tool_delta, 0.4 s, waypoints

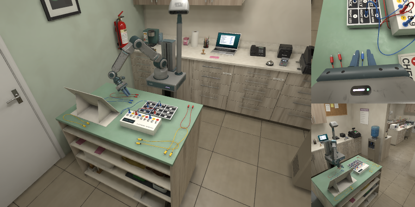R -306 897 1415, 55 77 -31, -42 -6 -91, 22. Base. Camera 996, -3 58 81, 100 6 0

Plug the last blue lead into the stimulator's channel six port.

R441496518502522508500 B500500500
